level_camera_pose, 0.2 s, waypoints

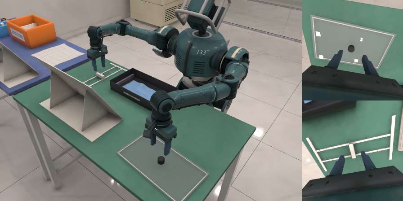R -294 721 1274, 0 100 0, -64 0 -76, 50. L 39 700 639, 0 100 -1, -70 1 72, 60. Base. Camera 1649, 1 60 80, 100 -1 0
R427680569500600500436500424050 L510675410500600499430501572060 B500500500

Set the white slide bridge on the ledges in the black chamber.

R426689569500600500436500424050
